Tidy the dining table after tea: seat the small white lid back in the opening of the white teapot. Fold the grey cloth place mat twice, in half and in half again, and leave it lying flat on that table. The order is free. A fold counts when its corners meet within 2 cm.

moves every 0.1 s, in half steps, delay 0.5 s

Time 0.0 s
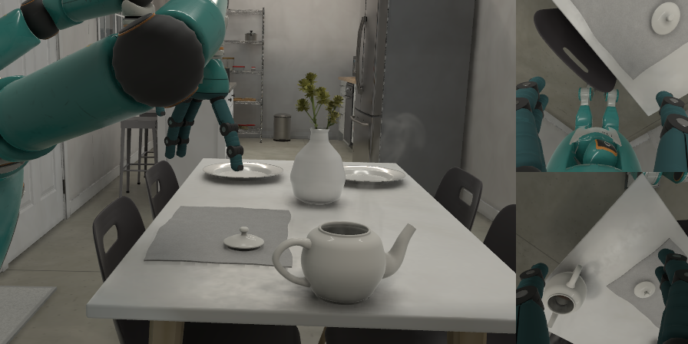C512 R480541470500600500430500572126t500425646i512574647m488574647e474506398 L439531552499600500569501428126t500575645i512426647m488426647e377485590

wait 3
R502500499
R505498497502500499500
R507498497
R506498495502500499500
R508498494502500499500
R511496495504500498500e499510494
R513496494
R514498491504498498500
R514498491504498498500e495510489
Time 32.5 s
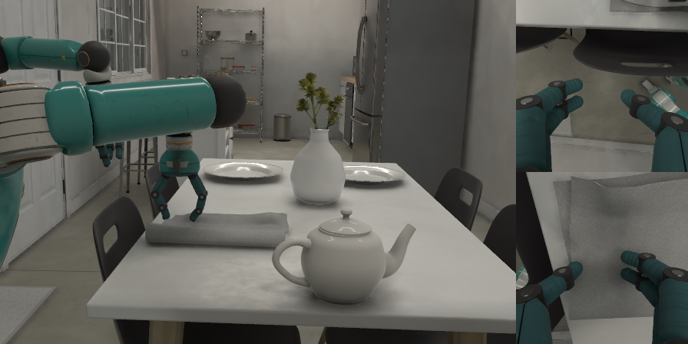C512 R459592566500600500600500496045t500468646i512530646m488531647e484523496 L414564589509599510494511401045t500531646i512469647m488469647e339506613

L500500500
hold
hold
Rt500505500i500495500m500495500
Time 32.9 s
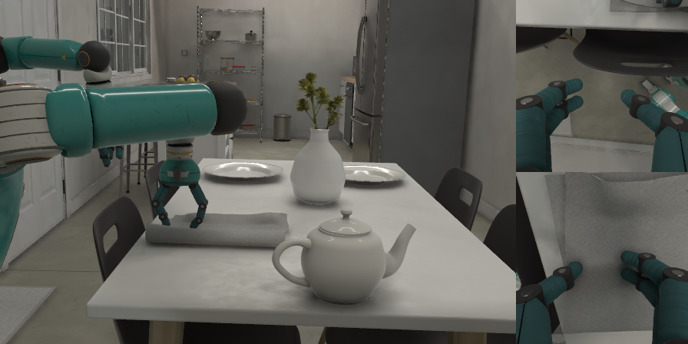C512 R459597566500600500600500496045t500468646i512530646m488531647e485526496 L414564589509599510494511401045t500531646i512469647m488469647e339506613

hold
R500508500
Rt500505500i500495500m500495500
R502508499t500505500i500495500m500495500
Rm500495500
Rt500505500i500495500m500495500
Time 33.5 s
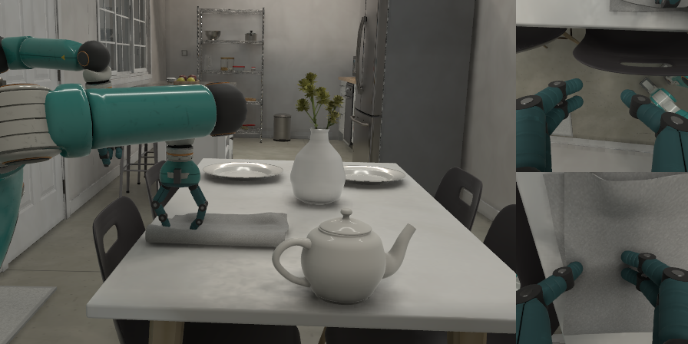C512 R459597566499600501600501496045t500468645i512530646m488531647e485527496 L414564589509599510494511401045t500531646i512469647m488469647e339506613

Rt500505500i500495500m500495500
R502506499t500505500i500495500m500494500
Rt500505500i500495500m500494500
R502508499t500505500i500495500m500494500
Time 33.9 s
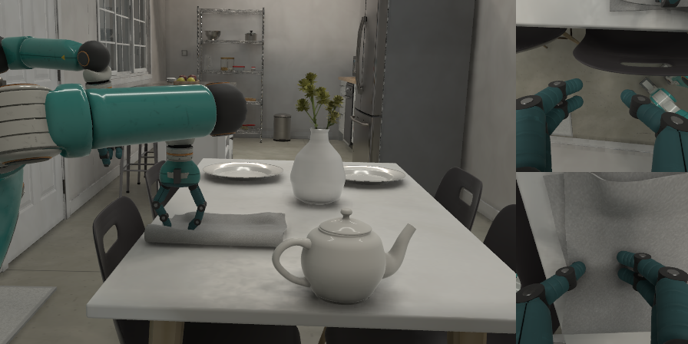C512 R459597566499600501600501496036t500472645i512525646m488526647e485527496 L414564589510599510494511401045t500531646i512469647m488469647e339506613

Rt500505500i500495500m500494500
Rt500505500i500495500m500493499
Rt500505500i500495500m500493499
Rt500505500i500495500m500493499
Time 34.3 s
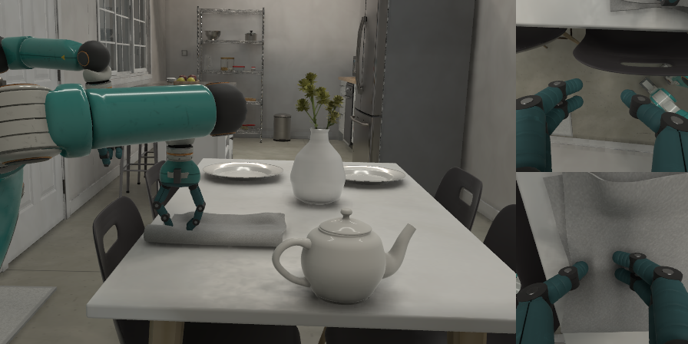C512 R459597566499600501600501496028t500475646i512520647m488522647e485527496 L414564589510599510494511401045t500531646i512469647m488469647e339506613

Rt500500499i500495500m500494500
Rt500499500i500495500m500494500
Ri500494500m500494500
Ri500494500m500494500
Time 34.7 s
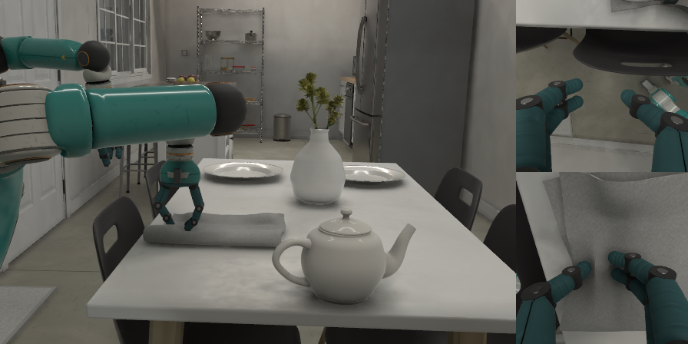C512 R459597566499600501600501496020t500479646i512515647m488518647e485527496 L414564589510599510494511401045t500531646i512469647m488469647e339506613

Ri500494499m500493499
Ri500494499m500493499
Ri500495499m500493499
Ri500499500m500498499
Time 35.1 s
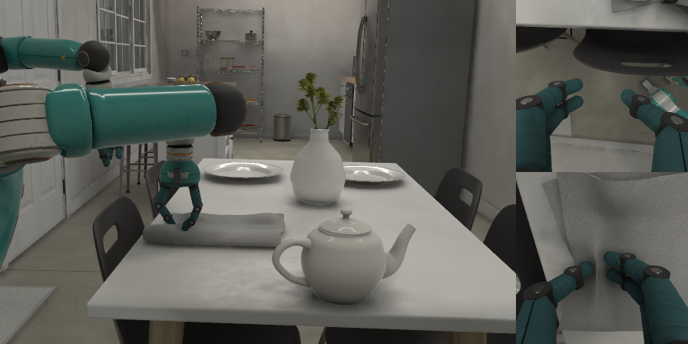C512 R459597566500600501600500496013t500481645i512510647m488512647e485527496 L414564589510599510494511401045t500531646i512469647m488469647e339506613

Rt500506499i500496498m500495498
Rt500511496i500492496m500492496
Rt500514495i500490495m500490495
hold
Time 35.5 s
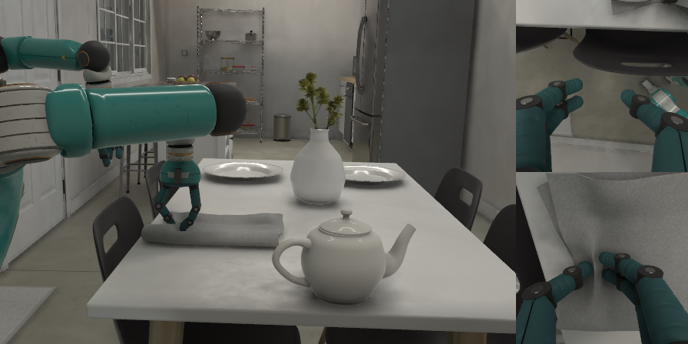C512 R460597566500600501600500496008t500480645i512504647m488506647e485527496 L414564589510599510494511401045t500531646i512469647m488469647e339506613

hold
R506484499
R514462498
R526448499
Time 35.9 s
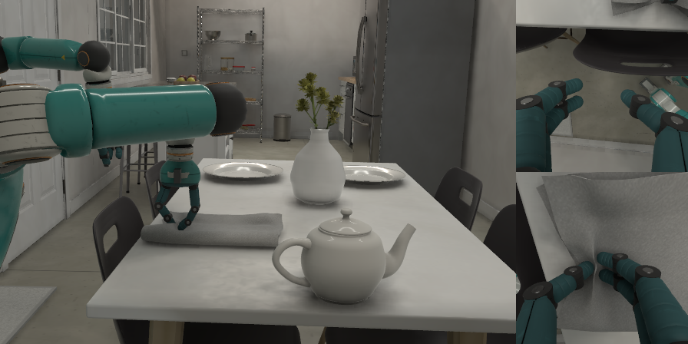C512 R459597566500600501600500496002t500483645i512501646m488502646e485527496 L414564589510599510494511401045t500531646i512469647m488469647e339506613

R535446499i500492496
R546452498
R555460498
R558470497
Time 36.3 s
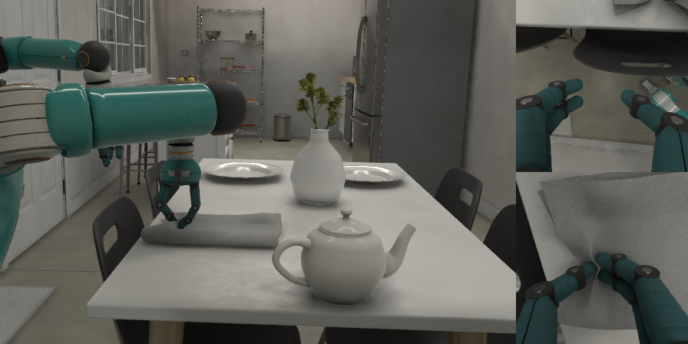C512 R460595566500600500600500496000t500485644i512500646m488501645e485526496 L414564589509599510494511401045t500531646i512469647m488469647e339506613

R561476498
R563486497
R565496498
R565508498
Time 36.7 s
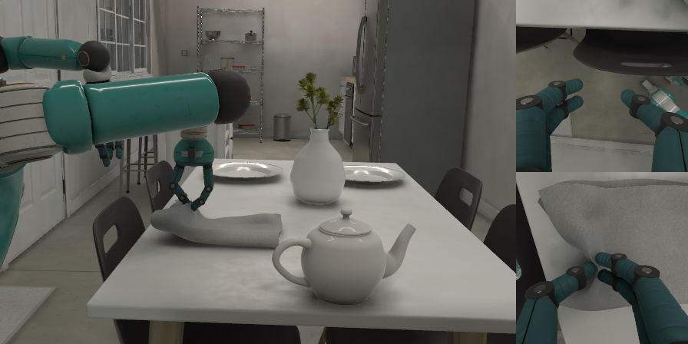C512 R469584565500600500600500496000t500485644i512500646m488501645e486521493 L414564589510599510494511401045t500531646i512469647m488469647e339506613

R563516497
R556524498499500498500
R549528497
R535528499
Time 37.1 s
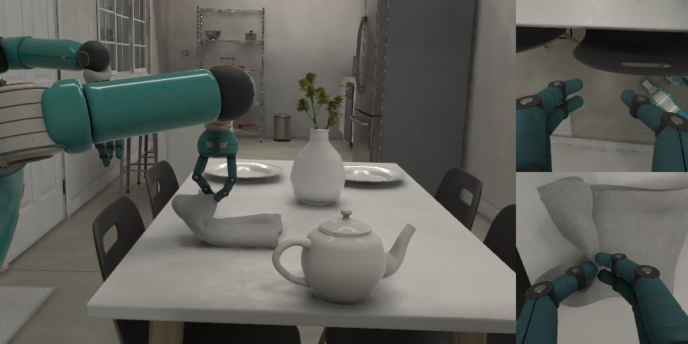C512 R482580565499600500600501496000t500485644i512500646m488501645e488519490 L414564589510599510494511401045t500531646i512469647m488469647e339506613

R524524500
R511514499
hold
R500500500
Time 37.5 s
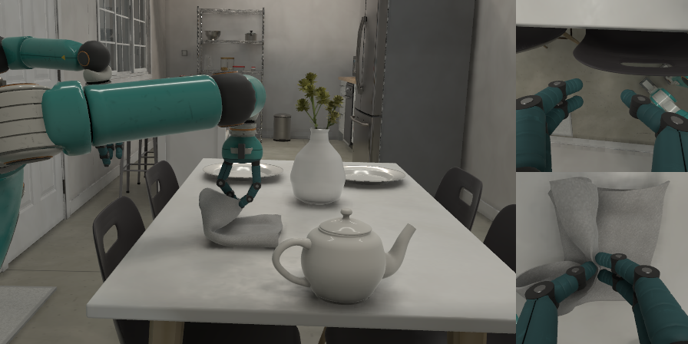C512 R495584564500600500600500496000t500485644i512500646m488501645e488522490 L414564589509599510494511401045t500531646i512469647m488469647e339506613

hold
hold
hold
hold
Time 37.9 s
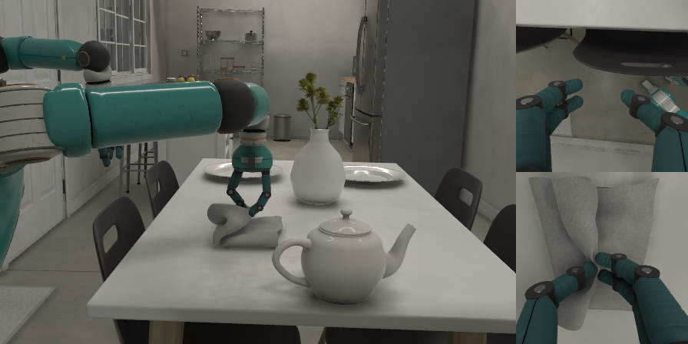C512 R500588564500600500600500496000t500485644i512500646m488501645e488525490 L414564589509599510494511401045t500531646i512469647m488469647e339506613

R503510501
R504520500
R504524500
R504522500
R502514499
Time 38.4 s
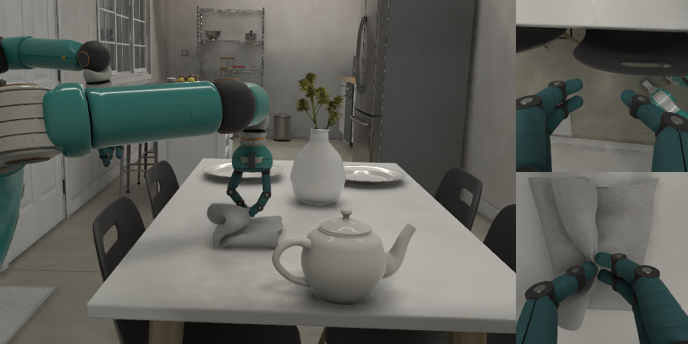C512 R500588564500600500600500496000t500485644i512500646m488501645e488525490 L414564589509599510494511401045t500531646i512469647m488469647e339506613

hold
hold
hold
Rt500505498i500497498m500498498
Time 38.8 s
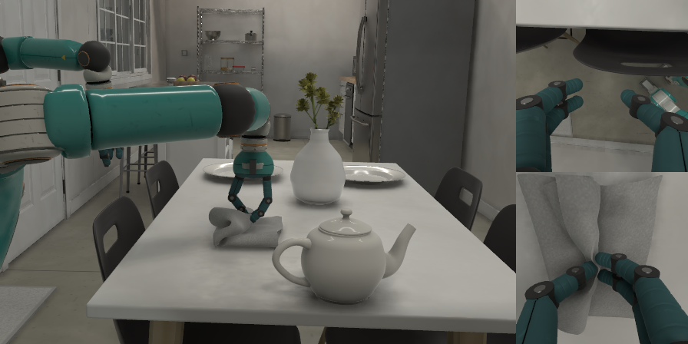C512 R500592564500600500600500496000t500485644i512500646m488501645e488526491 L414564589509599510494511401045t500531646i512469647m488469647e339506613

Rt500487503i500521504m500521504
Rt500465503i500541504m500542504
Rt500459501i500547502m500546502
Rt500468499i500541498
Rt500483498m500523497
Rt500494499
